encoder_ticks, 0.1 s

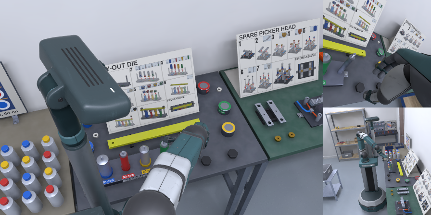R joints -53 -10 135 18 0, 292 328 207, 0 0 -100, 61 79 0, 42, tips 15 18 125, 21 75 126, 4 75 125. Torso joints 625. Base. Camera 13 -233 1166, 17 61 -77, 96 -28 -1
1450,1931,3588,2253,2048,42,15,18,125,21,75,126,4,75,125,625,0,0,2048

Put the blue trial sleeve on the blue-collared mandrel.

1451,1932,3588,2253,2048,42,15,18,125,21,75,126,4,75,125,625,-59,0,2049
